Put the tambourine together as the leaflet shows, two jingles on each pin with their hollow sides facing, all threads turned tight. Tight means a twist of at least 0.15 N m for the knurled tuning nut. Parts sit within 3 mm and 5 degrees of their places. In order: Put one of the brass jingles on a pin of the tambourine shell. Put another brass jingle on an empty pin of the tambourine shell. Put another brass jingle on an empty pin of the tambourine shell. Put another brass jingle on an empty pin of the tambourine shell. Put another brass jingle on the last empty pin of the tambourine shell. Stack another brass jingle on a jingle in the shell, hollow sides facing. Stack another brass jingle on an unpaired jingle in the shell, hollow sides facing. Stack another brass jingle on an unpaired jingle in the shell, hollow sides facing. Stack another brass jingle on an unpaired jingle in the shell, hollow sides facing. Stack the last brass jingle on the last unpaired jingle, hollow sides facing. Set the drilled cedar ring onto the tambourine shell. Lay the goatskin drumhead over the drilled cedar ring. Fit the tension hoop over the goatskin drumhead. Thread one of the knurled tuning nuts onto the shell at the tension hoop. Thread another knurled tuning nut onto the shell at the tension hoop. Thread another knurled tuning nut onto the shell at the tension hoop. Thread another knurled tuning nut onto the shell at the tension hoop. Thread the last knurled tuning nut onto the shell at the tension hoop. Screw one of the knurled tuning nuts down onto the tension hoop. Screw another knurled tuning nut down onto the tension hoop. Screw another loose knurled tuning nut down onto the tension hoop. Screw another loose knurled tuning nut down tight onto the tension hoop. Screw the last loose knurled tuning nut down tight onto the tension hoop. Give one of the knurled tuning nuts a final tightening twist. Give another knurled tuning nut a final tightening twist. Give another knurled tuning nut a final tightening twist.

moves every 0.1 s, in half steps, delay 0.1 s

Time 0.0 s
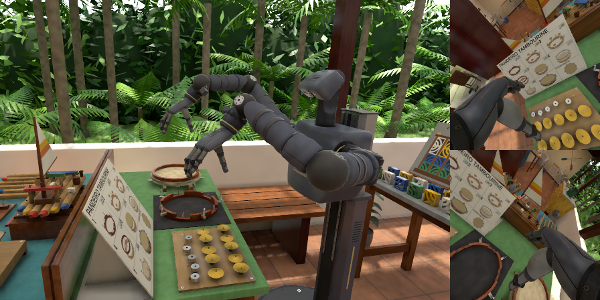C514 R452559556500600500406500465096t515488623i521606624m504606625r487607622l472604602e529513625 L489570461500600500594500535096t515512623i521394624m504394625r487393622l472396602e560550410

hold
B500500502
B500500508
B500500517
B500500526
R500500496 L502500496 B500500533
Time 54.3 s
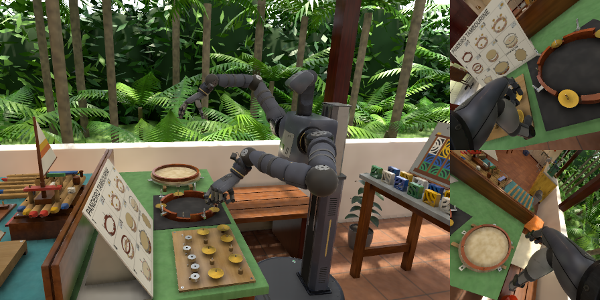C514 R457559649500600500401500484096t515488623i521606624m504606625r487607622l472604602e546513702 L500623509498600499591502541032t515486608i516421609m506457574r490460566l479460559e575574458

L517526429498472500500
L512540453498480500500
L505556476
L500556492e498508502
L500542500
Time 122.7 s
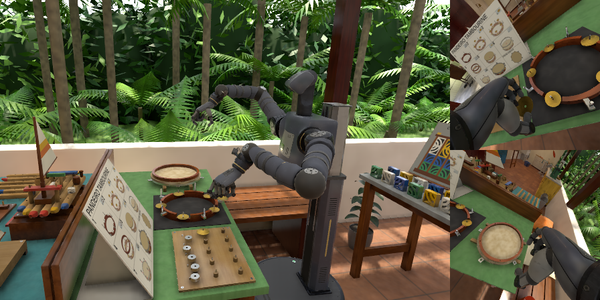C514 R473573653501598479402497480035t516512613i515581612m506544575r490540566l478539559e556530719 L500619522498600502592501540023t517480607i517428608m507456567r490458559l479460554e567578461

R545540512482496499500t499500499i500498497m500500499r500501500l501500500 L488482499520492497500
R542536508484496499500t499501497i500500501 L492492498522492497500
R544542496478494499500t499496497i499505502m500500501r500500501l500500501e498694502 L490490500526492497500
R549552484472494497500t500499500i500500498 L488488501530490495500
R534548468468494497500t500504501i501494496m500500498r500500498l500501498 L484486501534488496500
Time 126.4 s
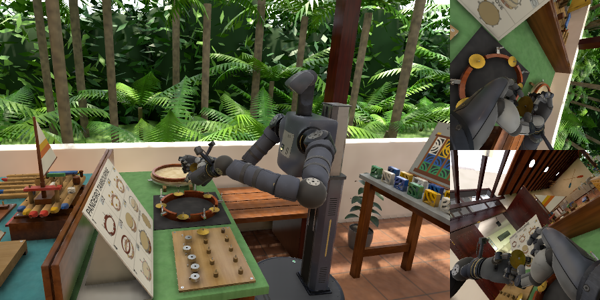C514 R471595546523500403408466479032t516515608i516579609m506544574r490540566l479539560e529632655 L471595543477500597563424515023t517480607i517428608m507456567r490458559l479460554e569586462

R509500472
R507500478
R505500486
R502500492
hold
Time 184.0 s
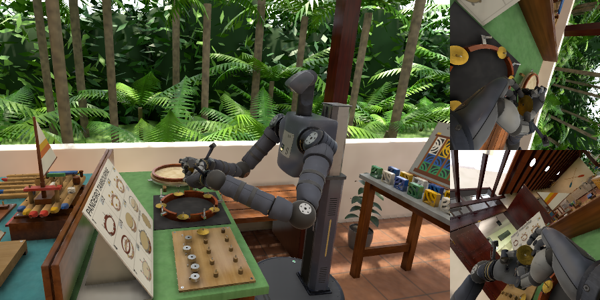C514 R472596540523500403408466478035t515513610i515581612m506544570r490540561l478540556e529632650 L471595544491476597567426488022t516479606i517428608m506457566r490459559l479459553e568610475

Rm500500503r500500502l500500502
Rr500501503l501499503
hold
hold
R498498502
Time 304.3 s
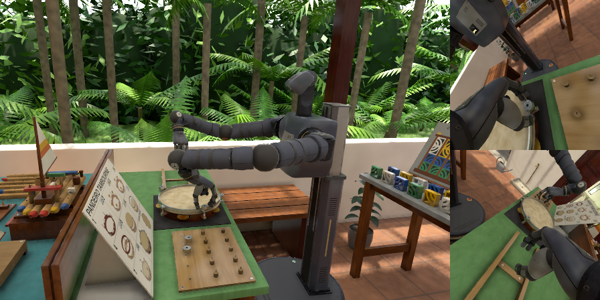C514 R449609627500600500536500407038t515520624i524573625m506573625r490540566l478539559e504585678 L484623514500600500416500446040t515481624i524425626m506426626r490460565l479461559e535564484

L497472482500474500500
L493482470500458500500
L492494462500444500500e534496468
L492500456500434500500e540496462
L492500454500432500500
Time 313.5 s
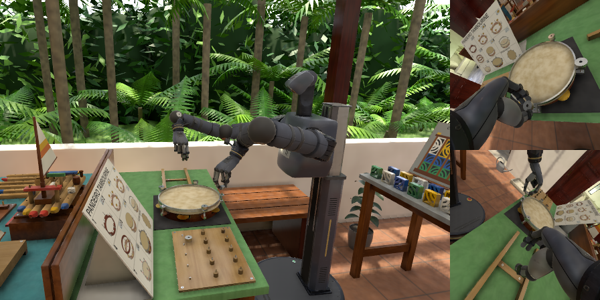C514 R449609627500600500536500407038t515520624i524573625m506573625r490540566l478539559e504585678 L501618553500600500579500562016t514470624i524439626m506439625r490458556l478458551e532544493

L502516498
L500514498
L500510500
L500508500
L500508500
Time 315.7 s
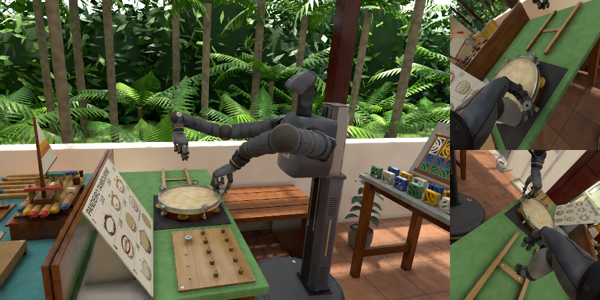C514 R449609627500600500536500407038t515520624i524573625m506573625r490540566l478539559e504585678 L501624553500600500595500470016t515469624i523438625m506439625r490458556l478458551e548546475

L502504502500564500500
L502502502500552498500
L504502500502550498500
L502502500502548500500e502496500
L502502502500548500500e499534488
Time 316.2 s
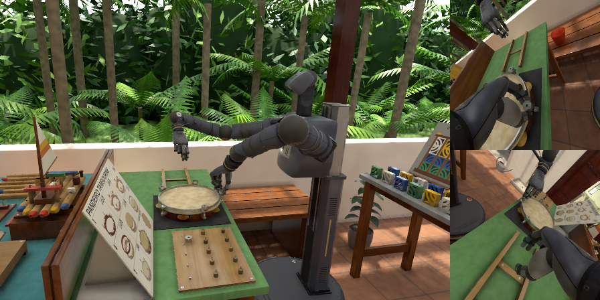C514 R449609627500600500536500407038t515520624i524573625m506573625r490540566l478539559e504585678 L501624553500600500565500424016t514469624i523438625m506439625r490458556l478458551e554539473

L502502502500550500500e499562478
L502502500502552500500
L502504500500554500500
L504504500500568498500
L504502500500586498500e459546520
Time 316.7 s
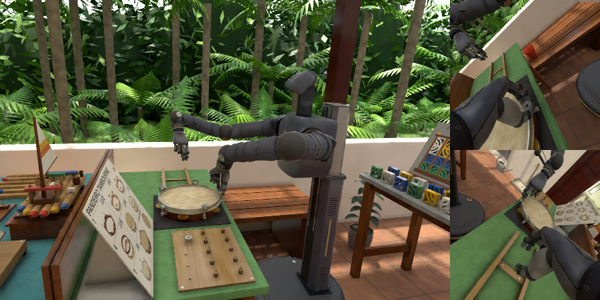C514 R449609627500600500536500407038t515520624i524573625m506573625r490540566l478539559e504585678 L501624553499600499522499402016t514470624i523438625m506439625r490458556l478458551e553551470

L504502500500598498500
L504504500500604498500e436526551
L504502500500608498500
L504502500500610500500e433508571
L504502500500610498500
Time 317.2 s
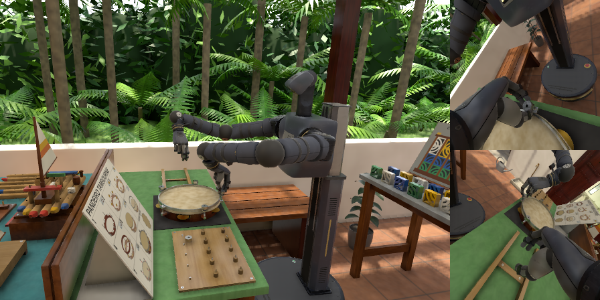C514 R449609627500600500536500407038t515520624i524573625m506573625r490540566l478539559e504585678 L501624553500600500434500425016t514470624i523439625m506439625r490458556l478458551e538560481

L504502500500610498500e444500576
L504502500500596498500
L504502500498576500500t501483495i499510497
L504502500498548500500
hold
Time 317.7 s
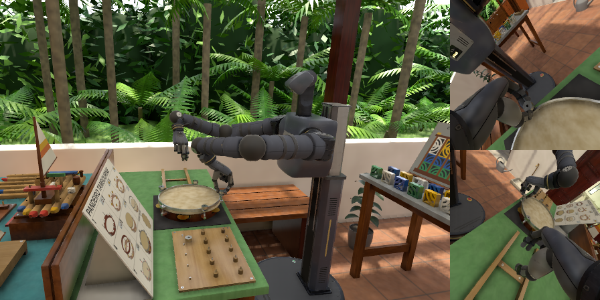C514 R449609627500600500536500407038t515520624i524573625m506573625r490540566l478539559e504585678 L502624553500600500400500499016t515471624i523439625m506440625r490458556l478458551e526560497

hold
L500500500500500500500
hold
L502500500
hold
hold
L500500500
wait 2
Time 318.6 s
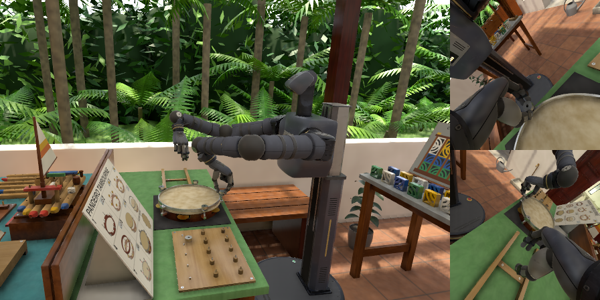C514 R449609627500600500536500407038t515520624i524573625m506573625r490540566l478539559e504585678 L502624553500600500400500503016t514471624i523439625m506440625r490458556l478458551e525560499

hold
Lt500488497i499506498m500503499
Lt500497500i500502500m500501500
Lt500501500i500499500m500499500
Lt500502500i500498500m500498500
Lt500503500i500497500m500496500
Lt500505500i500494500m500493500r500500501l500500501
Lt501509500i500489500m500488500r500500503l500500503
Lt501506500r500501503l500501503
Lr500502506l501502505
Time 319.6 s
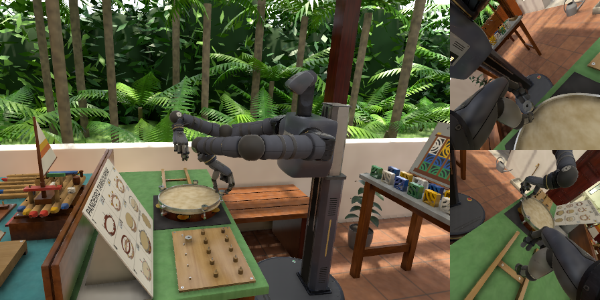C514 R449609627500600500536500407038t515520624i524573625m506573625r490540566l478539559e504585678 L501624553500600500400500503032t514478625i524431626m506431625r490458557l478459552e525560499

Ll501502504
Lm501500500r500500504l500500503
Lr500500502l500500502
L502494500r500500502l500500502
L502480500500502500500
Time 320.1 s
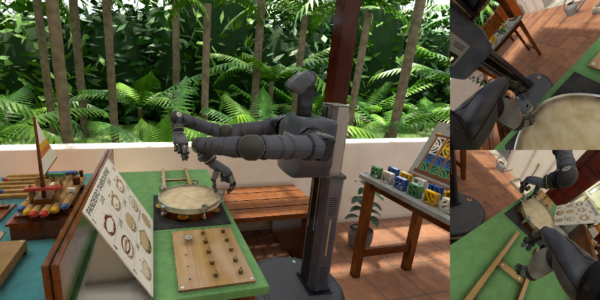C514 R449609627500600500536500407038t515520624i524573625m506573625r490540566l478539559e504585678 L501624553500600500400500503040t515481625i524426626m506426625r490459564l478460558e525560499

L500468496500496500500r500500501
L495470484500478500500
L489480467500460500500
L484490453500444500500e530498451
L480498447500436500500e539496446
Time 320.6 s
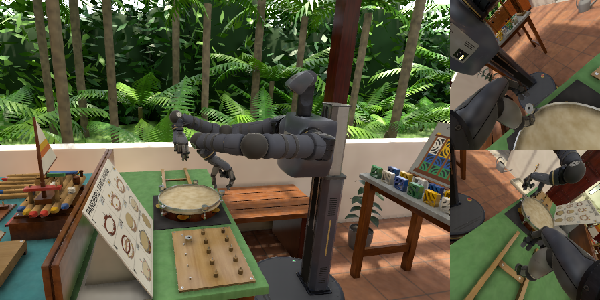C514 R449609627500600500536500407038t515520624i524573625m506573625r490540566l478539559e504585678 L500617549500600500401500488040t515481625i524426626m507426625r490459566l478461559e528558494

L479502445500432500500e541502446
L480502447500430500500e545504446
L480500447502430500500e549504446
L481500445500432500500e552504448
L479502445500432500500e550502454
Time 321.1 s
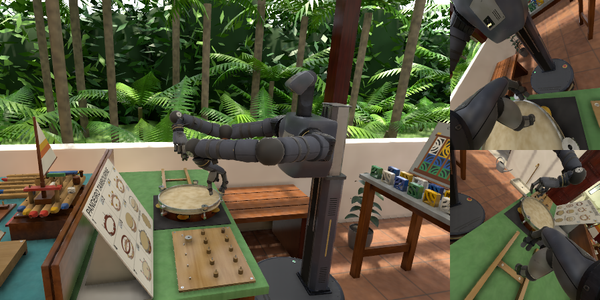C514 R449609627500600500536500407038t515520624i524573625m506573625r490540566l478539559e504585678 L495617535500600500428500430040t515481625i524426626m507426625r490459566l478461559e539559479

L478502447500432500500e554502456
L480500447500432502500e556498459
L480500447500432502500
L480500447500432500500
L480502447500430500500
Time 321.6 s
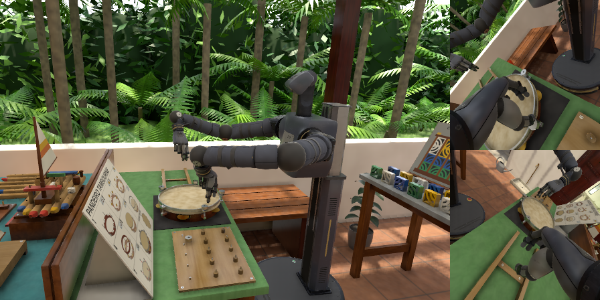C514 R449609627500600500536500407038t515520624i524573625m506573625r490540566l478539559e504585678 L489618520500600500486500401040t515481625i524426626m507426625r490459566l478461559e554559468

L478502447500430500500e551494474
L478500447500432500500e549490478
L480500447500432502500e543492482
L480502447498432502500
L480502447500432500500
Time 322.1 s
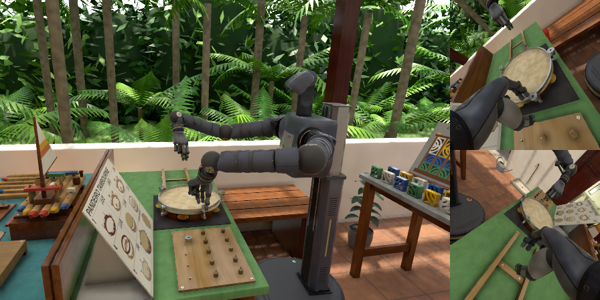C514 R449609627500600500536500407038t515520624i524573625m506573625r490540566l478539559e504585678 L483618505500600500549500413040t515481625i524426626m507426625r490459566l478461559e567558461

L478500447500430500500
L481500445500430500500
L480500447500430500500e518482497
L480500447500430500500e506484500
L480502451498432500500e502494500
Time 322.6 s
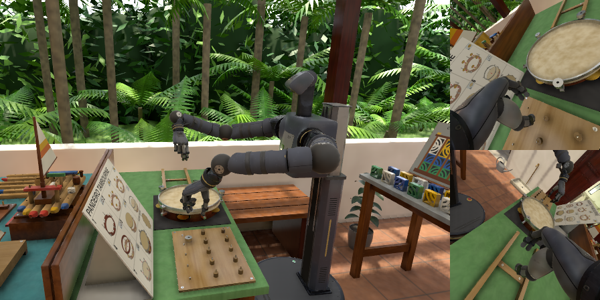C514 R449609627500600500536500407038t515520624i524573625m506573625r490540566l478539559e504585678 L477618489500600501595500467040t515481625i524426626m507426625r490459566l478461559e575555459

L482506457498432500500
L486516465500440500500
L489540475500466500500
L493558484
L496550490
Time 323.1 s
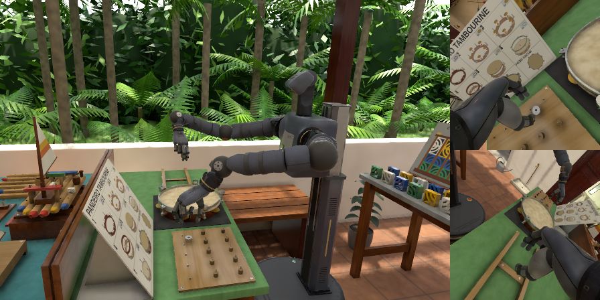C514 R449609627500600500536500407038t515520624i524573625m506573625r490540566l478539559e504585678 L473623480500600500599500513040t515481625i524426626m507426625r490459566l478461559e572555460

L500532496e498524498
L502514500e500518498
L502506500
hold
hold
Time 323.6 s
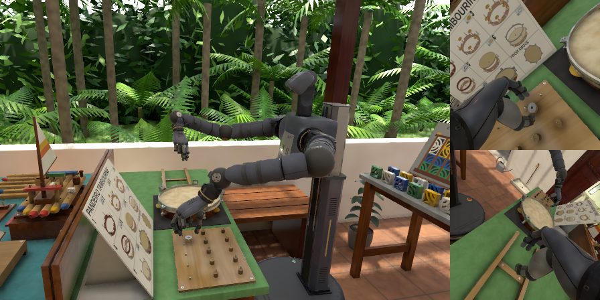C514 R449609627500600500536500407038t515520624i524573625m506573625r490540566l478539559e504585678 L473631478500600500599500514040t515481625i524426626m507426625r490459566l478461559e571559460

hold
hold
hold
L502510500
L502522500
L502524500
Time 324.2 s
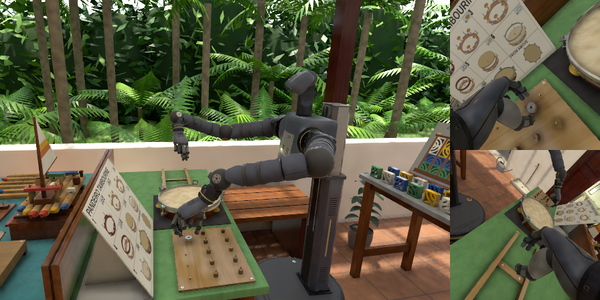C514 R449609627500600500536500407038t515520624i524573625m506573625r490540566l478539559e504585678 L473633478500600500599500514040t515481625i524426626m507426625r490459566l478461559e571560460

L500520500
L500512500
L500506500
hold
hold
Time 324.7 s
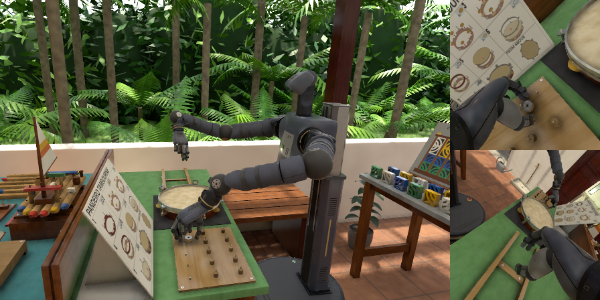C514 R449609627500600500536500407038t515520624i524573625m506573625r490540566l478539559e504585678 L473636478500600500599500514040t515481625i524426626m507426625r490459566l478461559e570561460

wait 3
Lt500491500i500510500m500509500
Lt500487500i500513500m500512500
Lt500488500i500513500m500513500
Lt500495500m500506500
Lt500498499i499503499m500501499
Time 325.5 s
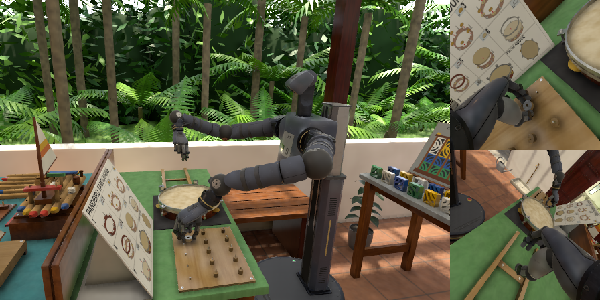C514 R449609627500600500536500407038t515520624i524573625m506573625r490540566l478539559e504585678 L473636478500600500599500514019t515471625i524437626m507438626r490459566l478461559e570561460

Lt501490497i499505498m499502498r500500499l501500499
Lt502484495i498507497m499505497r500500497l501500497
Lt502484495i499508497m499506497
Lt502484495i498509497m500506497r500500497l501500497
Lr500500497
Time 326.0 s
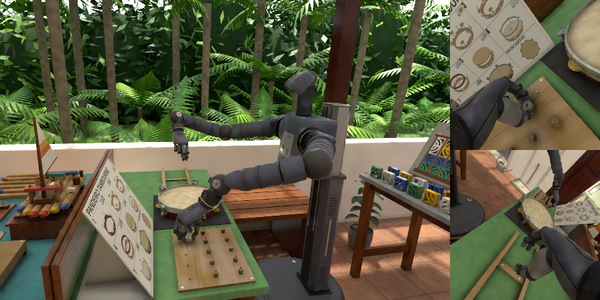C514 R449609627500600500536500407038t515520624i524573625m506573625r490540566l478539559e504585678 L473636478500600500599500514016t515469624i524438626m506438625r490460562l479461556e570561460

Li498510497l500500498
L500492500m500506498r500500497l500500498
L500478500
L500454500r500499497l500499498
L500428500
